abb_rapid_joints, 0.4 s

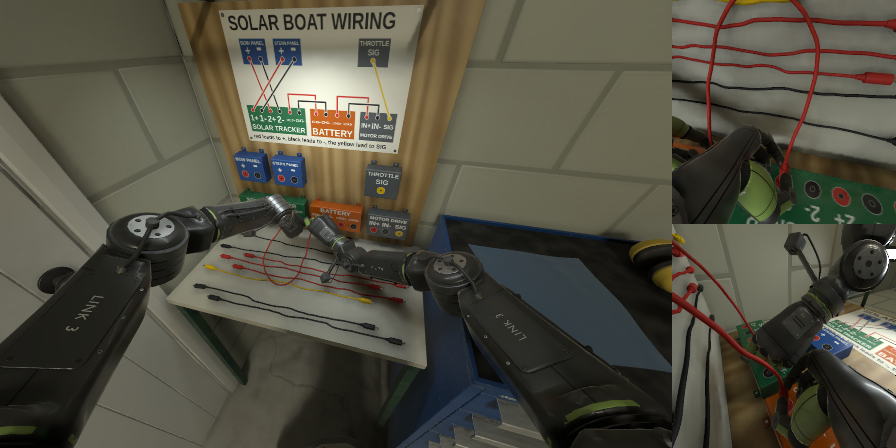R joints 72 4 -117 44 -73 -38 137, 721 52 87, 88 22 -42, 17 69 71, 3, tips 18 34 106, 18 58 108, 6 45 63, -10 42 57, -22 41 52. L joints 88 12 -117 48 79 -36 -97, 751 157 85, 90 28 -32, 16 47 87, 3, tips 18 -33 106, 19 -58 108, 6 -45 64, -10 -43 57, -21 -42 51. Torso joints 410. Base. Head -2 39. Camera 110 -2 590, 77 -3 -63, -3 -100 0
T_ROB_R: MoveAbsJ [71.9,4.2,-117.2,44.1,-73.0,-38.5,137.2], vmax, fine, tool0;
T_ROB_R: g_MoveTo 2.8;
T_ROB_R: Set_thumb [18.2,33.8,105.9];
T_ROB_R: Set_index [18.3,58.5,107.9];
T_ROB_R: Set_middle [6.4,44.7,63.5];
T_ROB_R: Set_ring [-9.8,42.3,57.1];
T_ROB_R: Set_little [-22.2,41.1,51.9];
T_ROB_L: MoveAbsJ [88.1,12.3,-117.4,48.0,78.6,-36.4,-96.5], vmax, fine, tool0;
T_ROB_L: g_MoveTo 3.1;
T_ROB_L: Set_thumb [18.4,-33.5,106.3];
T_ROB_L: Set_index [18.6,-57.9,108.5];
T_ROB_L: Set_middle [6.4,-45.3,63.6];
T_ROB_L: Set_ring [-9.8,-43.1,56.7];
T_ROB_L: Set_little [-21.5,-42.0,51.0];
Set_torso [409.9];
Set_base [0.0,0.0,0.0];
Set_head [-1.9,39.1];

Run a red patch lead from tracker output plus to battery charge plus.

T_ROB_R: MoveAbsJ [71.9,3.7,-117.5,42.4,-74.0,-38.1,138.9], vmax, fine, tool0;
T_ROB_R: g_MoveTo 0.0;
T_ROB_R: Set_thumb [17.9,38.2,104.0];
T_ROB_R: Set_index [19.3,53.0,105.3];
T_ROB_R: Set_middle [6.5,44.7,63.6];
T_ROB_R: Set_ring [-9.8,43.2,56.1];
T_ROB_R: Set_little [-21.4,41.6,51.6];
T_ROB_L: MoveAbsJ [87.5,11.3,-116.8,45.8,79.5,-36.6,-98.3], vmax, fine, tool0;
T_ROB_L: g_MoveTo 0.0;
T_ROB_L: Set_thumb [17.5,-41.5,102.8];
T_ROB_L: Set_index [19.6,-50.4,103.8];
T_ROB_L: Set_middle [6.4,-45.3,62.6];
T_ROB_L: Set_ring [-10.8,-43.0,55.7];
T_ROB_L: Set_little [-21.4,-41.5,51.0];
Set_base [0.1,0.2,0.0];
Set_head [-1.9,39.0];
